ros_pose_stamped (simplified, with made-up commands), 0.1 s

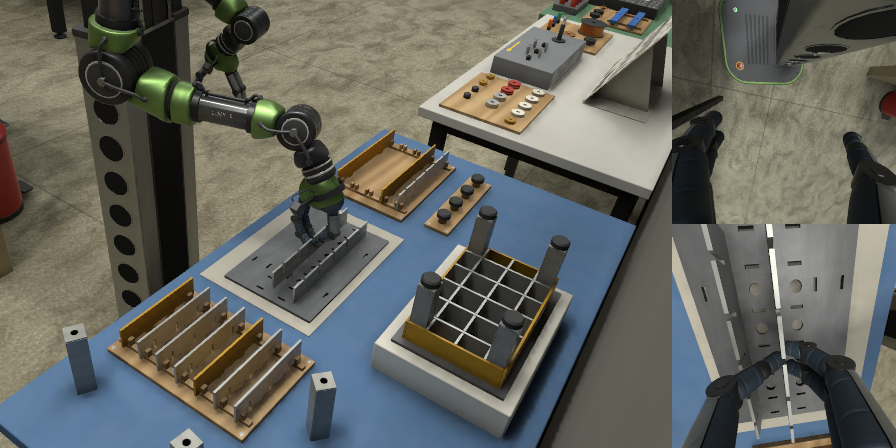R 395 -180 57, -9 2 -100, -98 19 9, 0, tips 0 -8 144, 12 7 146, -12 7 146. L -49 223 78, -10 0 -99, -99 5 10, 126, tips 0 75 145, 12 -74 147, -12 -74 147. Base. Camera 727 -1098 822, -24 77 -60, 93 36 9
right_pose: {position: {x: 0.3954, y: -0.1797, z: 0.0567}, orientation: {x: 0.636, y: -0.770, z: -0.036, w: 0.029}}
right_gripper: {position: 0.0000}
right_thumb: {thumb_x: 0.0000, thumb_y: -0.0078, thumb_z: 0.1436}
right_index: {index_x: 0.0115, index_y: 0.0066, index_z: 0.1461}
right_middle: {middle_x: -0.0115, middle_y: 0.0067, middle_z: 0.1460}
left_pose: {position: {x: -0.0491, y: 0.2233, z: 0.0779}, orientation: {x: 0.687, y: -0.725, z: -0.036, w: 0.037}}
left_gripper: {position: 0.1261}
left_thumb: {thumb_x: 0.0000, thumb_y: 0.0752, thumb_z: 0.1454}
left_index: {index_x: 0.0115, index_y: -0.0741, index_z: 0.1465}
left_middle: {middle_x: -0.0115, middle_y: -0.0741, middle_z: 0.1465}
base: {forward: 0.0000, left: 0.0000, turn_left: 0.000}

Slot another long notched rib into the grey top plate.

right_pose: {position: {x: 0.3937, y: -0.1787, z: 0.0536}, orientation: {x: 0.635, y: -0.771, z: -0.034, w: 0.028}}
right_thumb: {thumb_x: 0.0000, thumb_y: 0.0152, thumb_z: 0.1306}
right_index: {index_x: 0.0115, index_y: -0.0135, index_z: 0.1359}
right_middle: {middle_x: -0.0115, middle_y: -0.0133, middle_z: 0.1350}
